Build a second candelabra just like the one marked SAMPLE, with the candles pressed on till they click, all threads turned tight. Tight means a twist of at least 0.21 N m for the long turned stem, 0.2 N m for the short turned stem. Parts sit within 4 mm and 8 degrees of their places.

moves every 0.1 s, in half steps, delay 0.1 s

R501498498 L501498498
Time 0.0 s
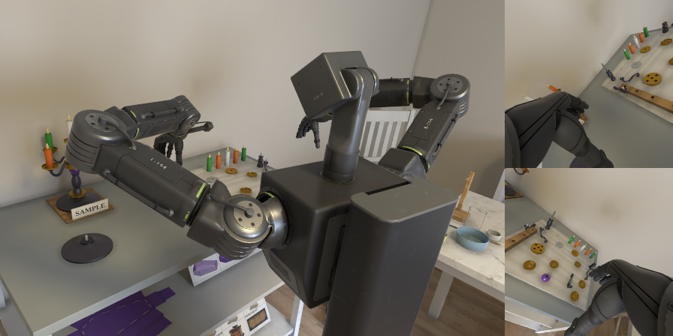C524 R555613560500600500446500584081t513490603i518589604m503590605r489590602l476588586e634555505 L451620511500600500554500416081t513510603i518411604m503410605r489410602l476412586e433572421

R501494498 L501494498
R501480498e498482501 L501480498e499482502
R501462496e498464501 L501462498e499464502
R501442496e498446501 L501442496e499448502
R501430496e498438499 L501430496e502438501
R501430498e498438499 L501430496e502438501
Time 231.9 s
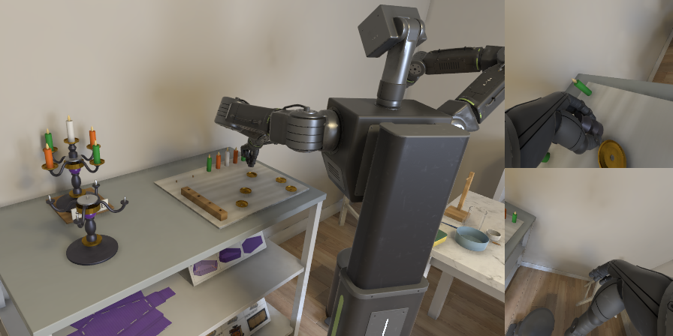C524 R638592621500600500475500597081t513490603i518589604m503590605r489590602l476588586e695534544 L510669629500600500539501408019t513477604i520445605m505446605r492466549l482466544e489591546

L412462375498466499500
L412460375498464499500e427474393
L410460374498464499500e436474392
L409460376498464499500i499508498r500499499e443474387
L407462375498464499500e452480386
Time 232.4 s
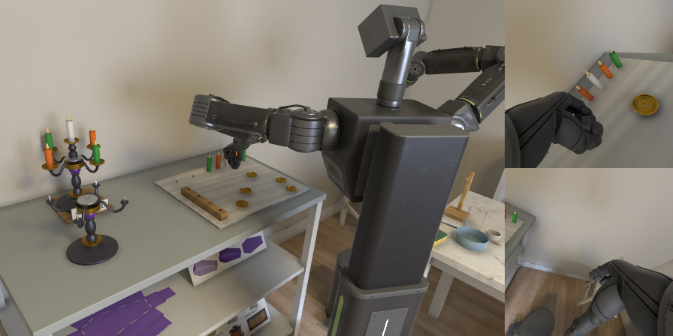C524 R638592621500600500475500597081t513490603i518589604m503590605r489590602l476588586e695534544 L493661606500600500559500419019t513477604i519445605m505446605r492465548l482465543e472586526

L409462376498462499500e460482381
L407462375498460499500
L407462377498460499500
L407462377498460499500
L406462379498460501500
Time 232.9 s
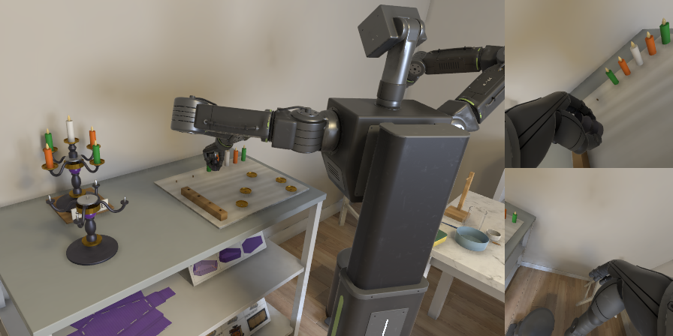C524 R638592621500600500475500597081t513490603i518589604m503590605r489590602l476588586e695534544 L477655585500600500575500434019t513477604i519445605m505446605r492464547l482465543e464583502

L406462379498460501500
L406462379499458502500
L404462379500458500500
L404462379500458500500
L404464379498458499500
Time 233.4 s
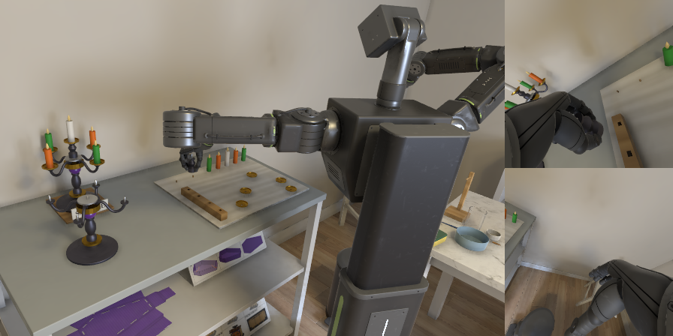C524 R638592621500600500475500597081t513490603i518589604m503590605r489590602l476588586e695534544 L458648562500600500590500457019t513477604i519445605m505446605r492464547l482465543e464583477

L406464379498460499500
L406464379498460501500
L406464379499460502500t500481494e531488423
Re498496501 L406464379499460502500e530470436
Re501504502 L406462381499460502500e527454447
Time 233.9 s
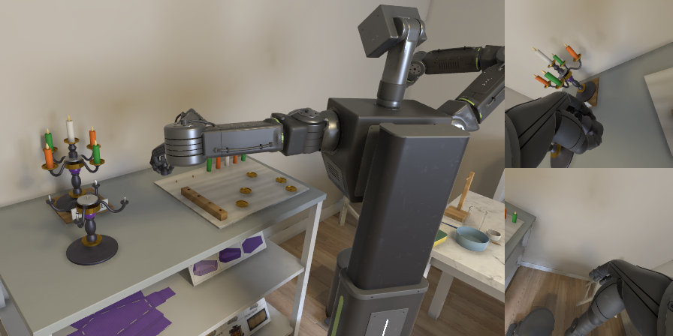C524 R638592621500600500475500597081t513490603i518589604m503590605r489590602l476588586e695534544 L438640537501600500599499485019t513477604i519445605m505446605r492464547l482465543e470584458

L406462381499460502500e527444455
L406460381498460501500e524438465
L405460383499462502500e521434477
L405460383499462502500e516442486
L407462384499464502500
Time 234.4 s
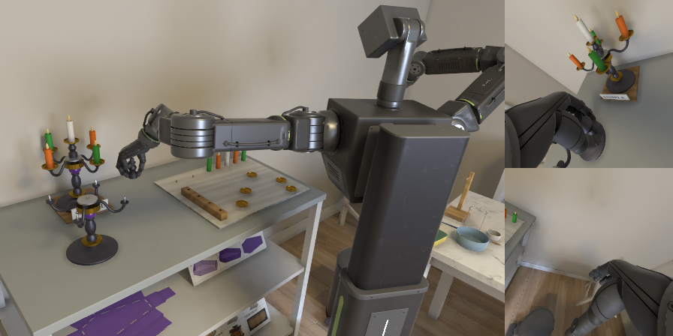C524 R638592621500600500475500597081t513490603i518589604m503590605r489590602l476588586e695535544 L419633514501600500599499512019t512477604i519445605m505446605r492464547l482465543e475574449

L406464381499464502500
L406466381499466502500
L406468379499466502500
L408470380499466502500
L415474384500468500500
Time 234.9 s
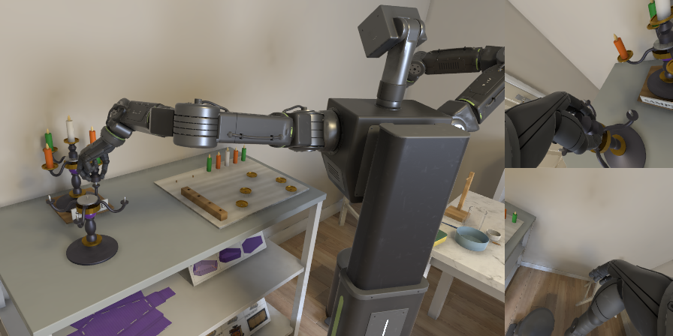C524 R638592621500600500475500597081t513490603i518589604m503590605r489590602l476588586e695534545 L402627494501600500594499533019t512477604i519445605m505446605r492464547l482465543e476569448

L435486404500474500500
L462502434499480502500
L503520480498482501500
L542534522498480501500
L565540551498480501500
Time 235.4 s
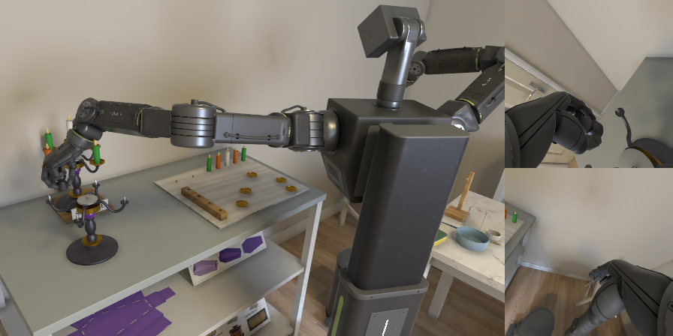C524 R638592621500600500475500597081t513490603i518589604m503590605r489590602l476588586e695534545 L388625475501600500586499551019t512477604i519445605m505446605r492464547l482465543e474570450

L571538559499482502500e498480508
L552528545500488500500e497480512
L532516525
hold
hold
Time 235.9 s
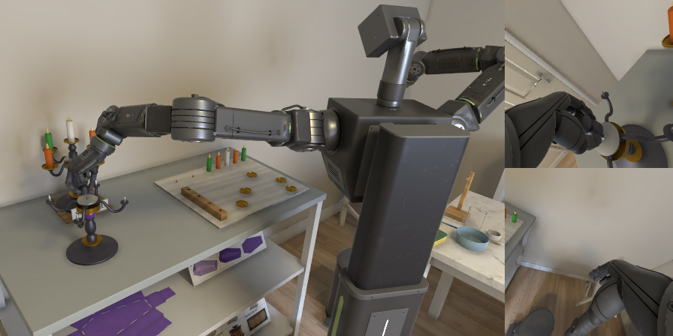C524 R638592621500600500475500597081t513490603i518589604m503590605r489590602l476588586e695534545 L398632484500600499580500560019t512477604i519445605m505446605r492464547l482465543e474567451

hold
hold
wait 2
L504496501
hold
hold
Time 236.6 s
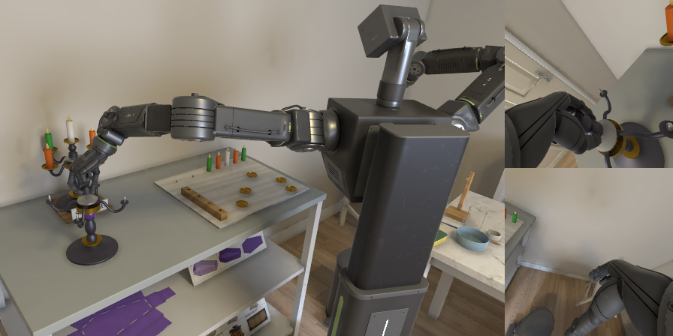C524 R638592621500600500475500597081t513490603i518589604m503590605r489590602l476588586e695534545 L399632484501600500580500560019t512477604i519445605m505446605r492464547l482465543e474567451

L504498499
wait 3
L502504499499500504500
L504510501497500505500
L504516501
L504518499
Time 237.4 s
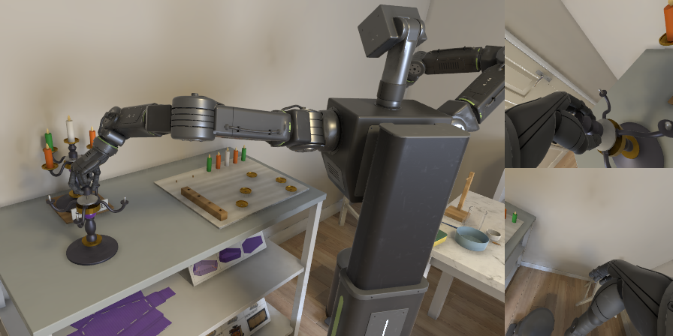C524 R638592621500600500475500597081t513490603i518589604m503590605r489590602l476588586e695534545 L399633484499600499580501560019t512477604i519445605m505446605r492464547l482465543e474567451

L502514499
hold
hold
hold
hold
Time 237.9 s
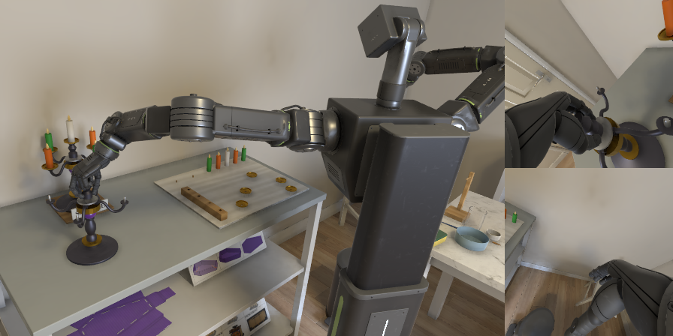C524 R638592621500600500475500597081t513490603i518589604m503590605r489590602l476588586e695534545 L399636484498600498580503560019t512477604i519445605m505445605r492464547l482465543e474568452

hold
L502496499502520499500
L502496499505542497500
L503496497505576497500
L503496497503604497500t501488497i499506498m500508497
L503496497502622499500t501487497
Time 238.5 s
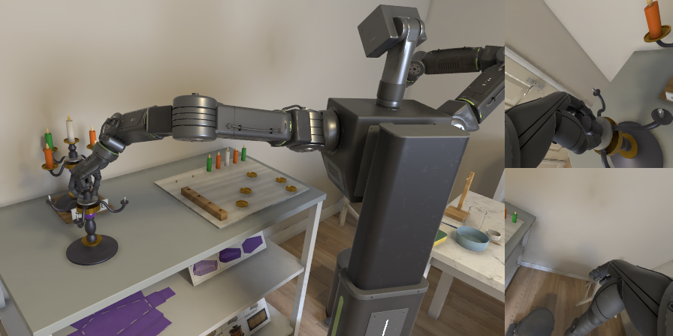C524 R638592621500600500475500597081t513490603i518589604m503590605r489590602l476588586e695534545 L399636484500600500589500545019t512477604i519445605m505445605r492464547l482465543e476566449

L502496499502630501500t501485495i499507497m500509496e536506452
L502496499501630502500t500483495i499509498m500510496
L502496499501626502500t500483494i499510497m500511495
L501496498501626502500
L502496499503630503500
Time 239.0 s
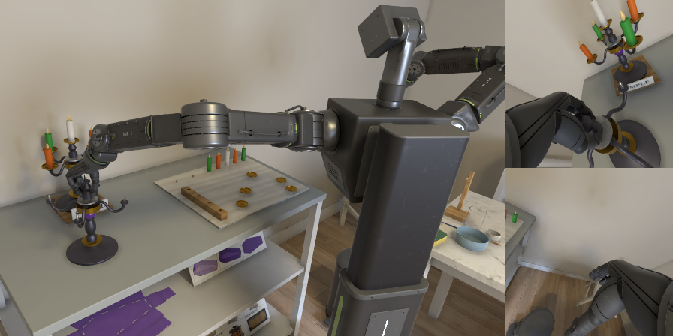C524 R638592621500600500475500597081t513490603i518589604m503590605r489590602l476588586e695535545 L399636484502600499593498464019t513476604i519444605m506445605r492464547l482465543e482568440

L502496499504636501500
L504496499504636501500t499485496i499508498m499509497
L504496501504622501500t499494499i500503499m500504499
L504496501504600501500t500501500i499500500m501500500
L504496499504550499500t500501500i500499500m500499500e468498556
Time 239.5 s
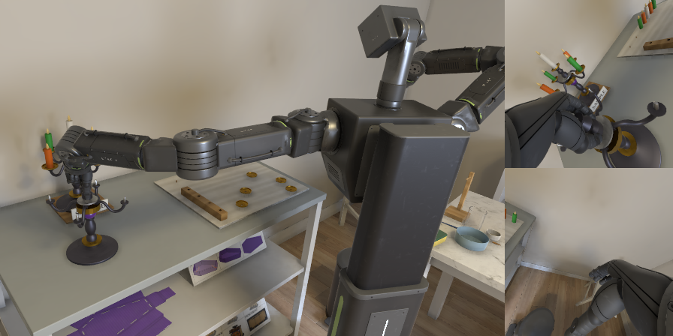C524 R638592621500600500475500597081t513490603i518589604m503590605r489590602l476588586e695535544 L399636484501600499541498409019t514476604i520444605m506445605r492464547l482465543e476585447

L504496499502498499500t500502500i500499500m500498500
L505496497500440500500t499502500i500498500m500498500
L505496497498400499500t499503500i500497500m500498500
L505494497500374500500
L504492499501364502500t500501500
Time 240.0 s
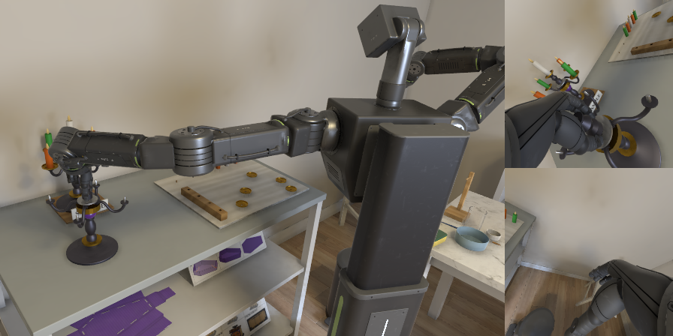C524 R638592621500600500475500597081t513490603i518589604m503590605r489590602l476588586e695534544 L399636484501600499528499404025t514479605i520441605m506442605r492464547l482465543e476583446

L503492503503366505500e527380485
L505494505505372505500e506372522
L504496507505378505500
L506498510505376503500i500501500m500499500r500501501l500500501e478412567
L502498507503370503500t499500500r500502503l501502502
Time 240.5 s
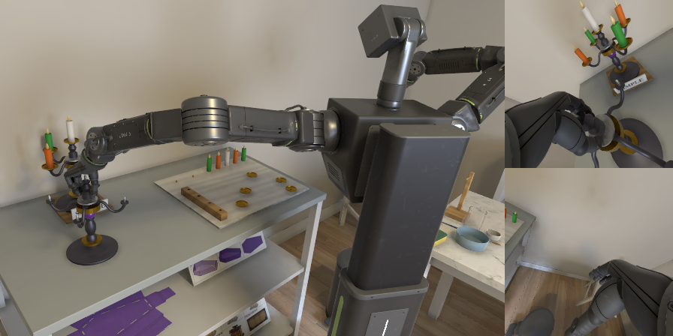C524 R638592621500600500475500597081t513490603i518589604m503590605r489590602l476588586e695534545 L399636483501600499595499468028t514481605i520440605m506441605r492464547l482465543e481563443

L499498504501362504500r500501505l500501504
L498498499501362504500t498496500i500503500m499504500r500501507l500501507
L501498498499376504500t499495500i500505500m499505500
L503498497499402504500t499495500m499505500
L505498497499436502500t500500499i500505500m500499500
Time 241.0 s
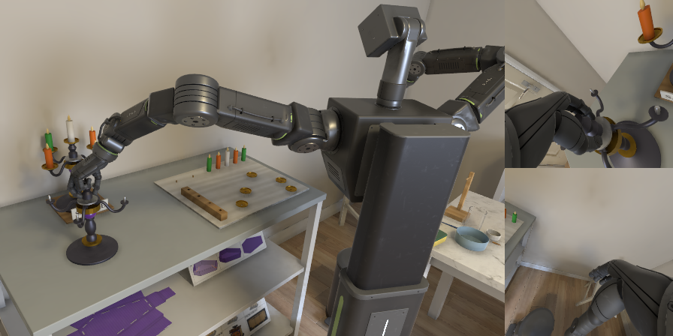C524 R638592621500600500475500597081t513490603i518589604m503590605r489590602l476588586e695534545 L399636484501600501589499545025t513479605i520442605m506442606r492466553l482467548e474559455

L505498497500472500500t501500500i500505500
L502498499500510500500t502493498i499502499m500504498l501500499
L502498499500546500500t502485496i499505498m500508497r500500498l501500498
L502496499500584500500t502487497i499504498m500507498
L502496499500614500500t501489498m500504499r500500497l500500498
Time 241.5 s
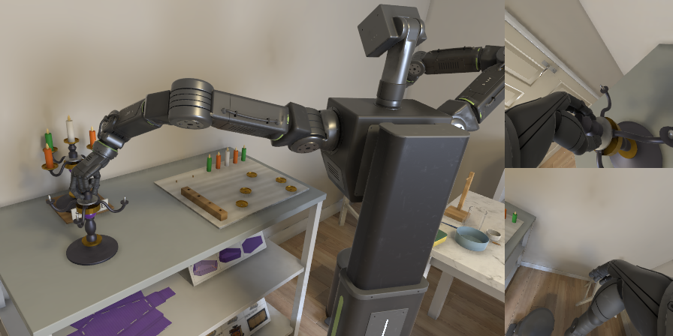C524 R638592621500600500475500597081t513490603i518589604m503590605r489590602l476588586e695534545 L399636484499600500575500566020t512478604i520445605m505445605r492466555l482467550e473561458

L502496499501630498500t501488497i499505499m500505499l500500498
L503498497501636498500t501485496i499507498m500506498r500500498
L503498497502628501500t501483495i499508498m500508497r500500498l501500498e530524442
L501496496501620502500t501482494i499510497m500509496r500500498
L499496496503616505500i499511497m500510496r500500498l500500498
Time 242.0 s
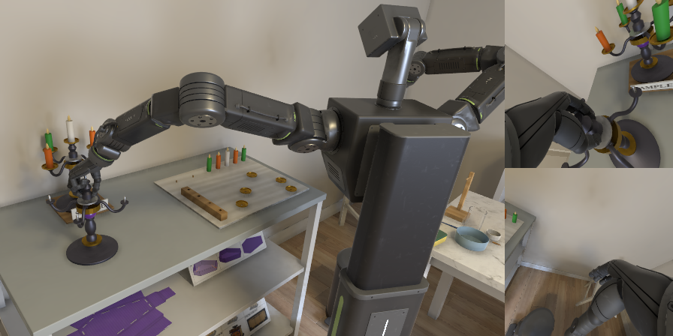C524 R638592621500600500475500597081t513490603i518589604m503590605r489590602l476588586e695534545 L399636484502600500600498491019t513476604i520444605m505445605r492467551l482467547e479557448

L501498498501622502500r500500498l500500498
L502498501502632501500t500482494m499509497
L502498501502640501500
L502498501504640499500t499488497i499507498m500506498
L504498501504624501500t500497500i500502500m501501500
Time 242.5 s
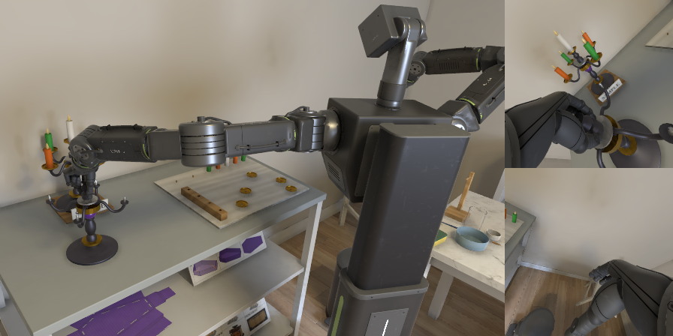C524 R638592621500600500475500597081t513490603i518589604m503590605r489590602l476588586e695534545 L399636484501600498569498428019t514476604i521444605m505445605r492467549l482467544e480578442

L504496501504596501500t500501500i500499500m501499500
L504496501502560501500t500502500i500499500m500499500
Lt500502500i500498500m500498500
Lt500502500i500498500m500497500
Lt500502500i500497500m500497500
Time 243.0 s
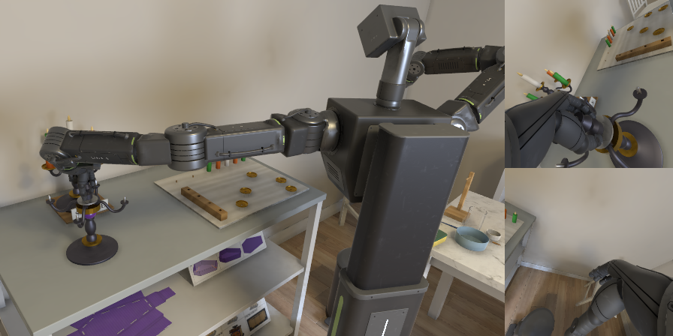C524 R637592621500600500475500597081t513490603i518589604m503590605r489590602l476588586e695534545 L398636484500600500506500400023t514478605i521442606m506444605r492467549l482467544e470585457

Li500499500
Lr500500501l500500501
L502498499500494500500t499501500i499500500m500499500r500500502
L502498499500474500500t499501500r499499504l500500503
L502498499500446500500r500500503l500500503
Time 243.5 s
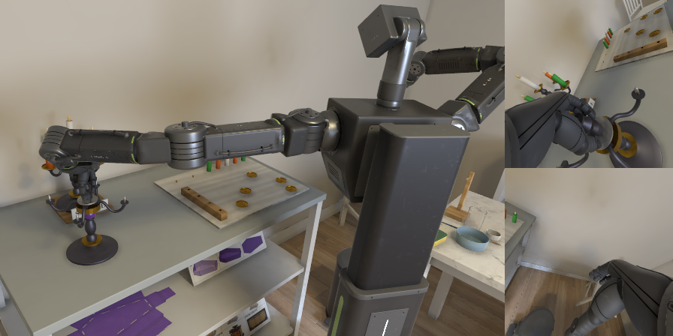C524 R638592621500600500475500597081t513490603i518589604m503590605r489590602l476588586e695534545 L399636484500600500505500400027t514480605i521440606m506441605r492467549l482467545e470585457

L503498497500412500500t499501500r500500502
L505496497500384500500r500500502
L505494497501368502500l500500501
L504492501503364505500r500500502l500500501e539380465
L503492503503370505500l500500501e515356512
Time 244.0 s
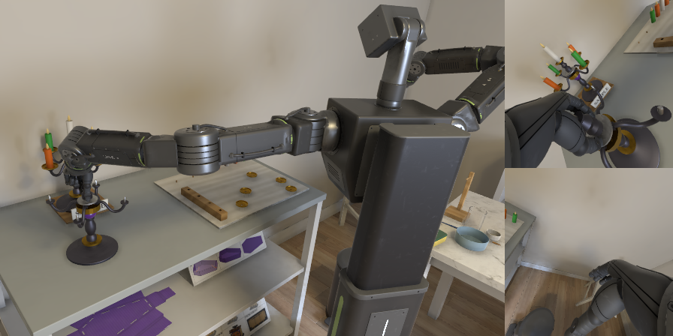C524 R638592621500600500475500597081t513490603i518589604m503590605r489590602l476588586e695534545 L399637483502600498558497419029t513481605i520440606m506440605r492467553l482467548e479580442

L505494505505380505500l500500501e496354553
L506498508505384503500r500500501l500500501
L506500508503382503500
L503500505503376503500
L499498502501368504500
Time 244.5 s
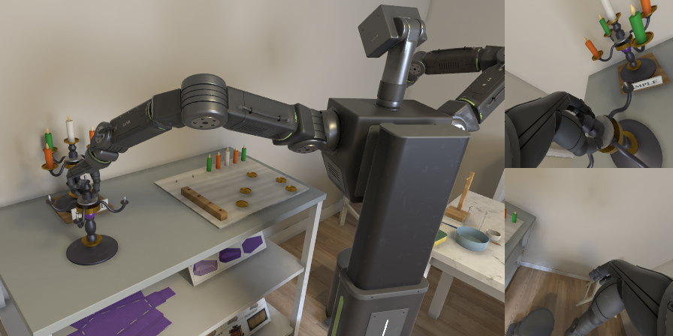C524 R638592621500600500475500597081t513490603i518589604m503590605r489590602l476588586e695534545 L399636484501600499599498488029t513481605i520440606m506440605r492467555l482467549e479555449

L499498498501366504500t500496500i500505500m500504500
L501496498499380504500t500495500i500506500m500505500
L503498497499406502500t500495500i500506500m500505500
L503498497499440502500t500500499i500506500m500505500
L503498497500476500500t500498499i500502499m500502499
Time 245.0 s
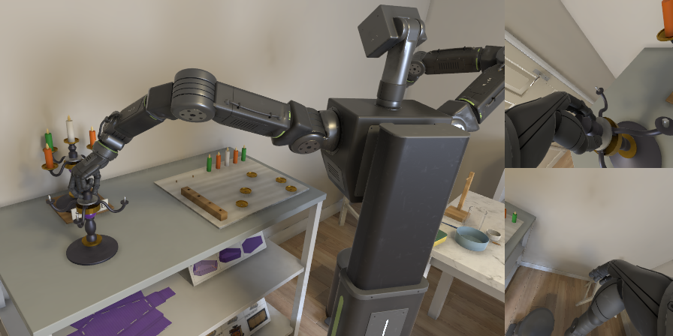C524 R638592621500600500475500597081t513490603i518589604m503590605r489590602l476588586e695534545 L399636484500600500580500559023t513479605i520444606m506443605r492467555l482467550e473557460

L505498497500514500500t501490498i499505499m499505498r500499499l501500499
L505498497500550500500t502482495i498507497m499508496r500500497l501500498
L505496497500588500500t502479494i498509497m499509496
L503498497500616500500l500500498
L503496497500630500500i499510497m500509497r500500498l500500498
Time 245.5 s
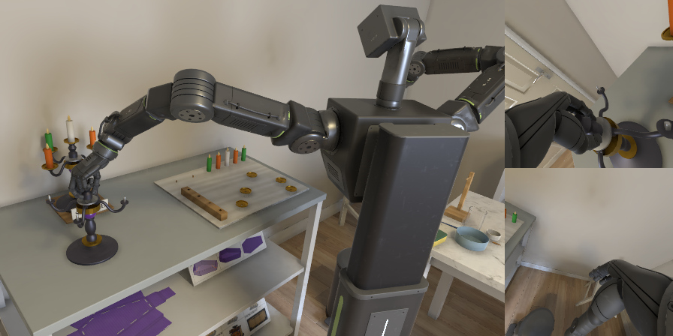C524 R638592621500600500475500597081t513490603i518589604m503590605r489590602l476588586e695534544 L399636484500600500578500562019t514477604i520446605m505445605r492466554l483467548e474556459

L503496497500634500500t500481494r500500498e534496443
L503496497500628500500r500500498l500500498
L502496494501618502500
L500496494501616502500t499482494m500510496r500500498l500499498
L499498496503622503500
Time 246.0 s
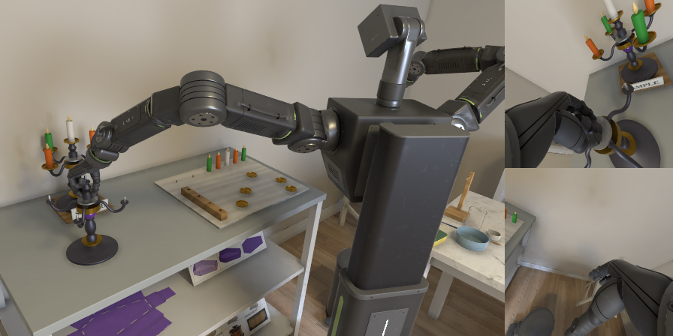C524 R638592621500600500475500597081t513490603i518589604m503590605r489590602l476588586e695534545 L399636484502600499597498476018t514476604i520446605m505445605r492467550l482467545e480557448

L501498498504634501500
L501498498504642501500t497482494r499499499l500499499
L501498498504640501500t498488496i498507498m499506498r500499499
L502498501506624502500t499497500i500502500m500502500r500500501l500501500
L502498501506590502500t500501500i500499500m500499500r500501501l500501501
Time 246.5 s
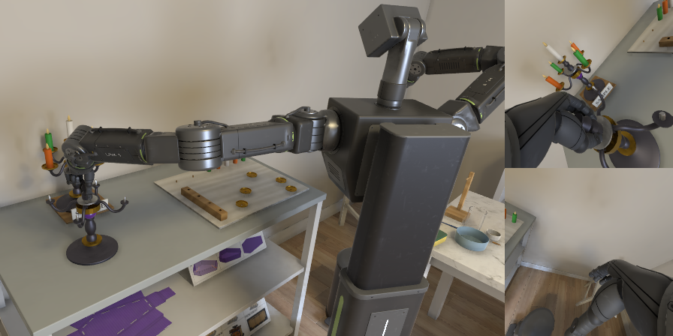C524 R638592621500600500475500597081t513490603i518589604m503590605r489590602l476588586e695534545 L399636484501600498546498411018t515476604i521446606m505445605r492466548l482465543e477581445

L502496499504534501500t500502500i500499500
L501498498502478501500t500502500i500498500m500498500
L503496497500424500500t499502500i500498500m500497500
L503496497499388502500t499503500i500496500m500496500
L505494497499368502500m500498500
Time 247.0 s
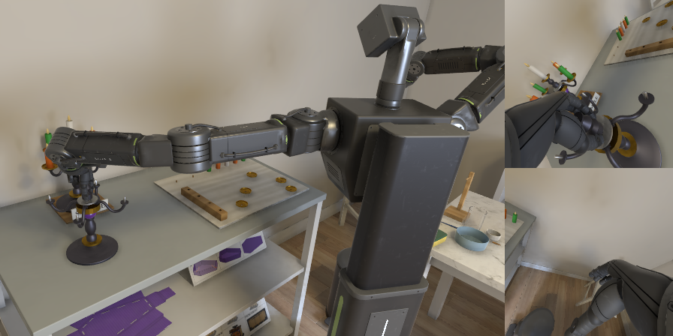C524 R637592621500600500475500597081t513490603i518589604m503590605r489590602l476588586e695534545 L398637484501600499527499404024t516479605i521443606m505442605r492467549l482466544e474584449

L504492499501364504500t500502500i500498499
L503492503503372505500i500500499e514356516
L504492507505382505500i500501500e496348561
L506496510505388503500e482368590
L506500508506390502500t499500500i499500500r500500502l500500501
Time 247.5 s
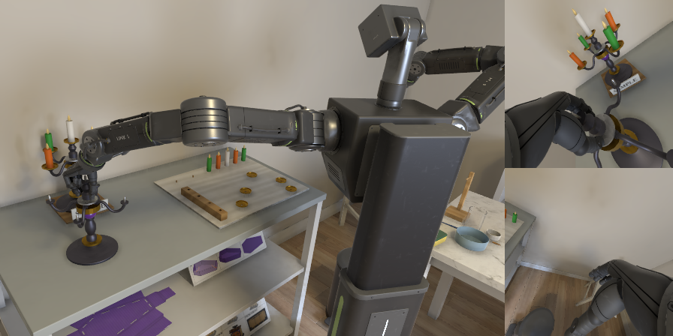C524 R638592621500600500475500597081t513490603i518589604m503590605r489590602l476588586e695534545 L398636483501600498591499459029t515482605i521440605m505440605r492467549l482466544e481562444

L505502505504386501500t498500500r500500503l500500503
L502500501501376502500
L499498498499368504500t498497500i500502500m500502500r500499504l501501505
L499498496499378504500t499495500i500505500m500505500
L501498496499398504500t499494500m500505500
